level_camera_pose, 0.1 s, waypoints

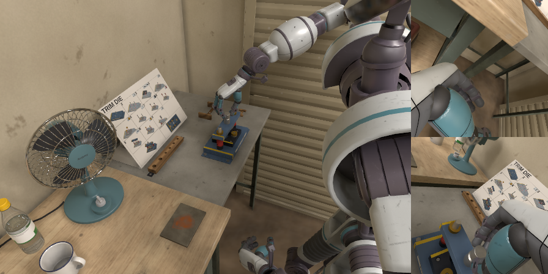R 72 670 1013, -3 100 0, -97 -3 -23, 18, tips 20 40 153, 33 78 154, 9 77 154. L 167 917 547, 47 39 79, 84 -49 -25, 40, tips 21 -27 153, 30 -88 155, 6 -88 154. Base. Camera 1695, -2 62 78, 100 4 0
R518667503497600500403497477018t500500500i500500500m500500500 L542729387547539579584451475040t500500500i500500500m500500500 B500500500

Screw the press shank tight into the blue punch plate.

R518667503496600500401496489004t503515496i499493499m500495498 L542729386547539579584451475041t499500500
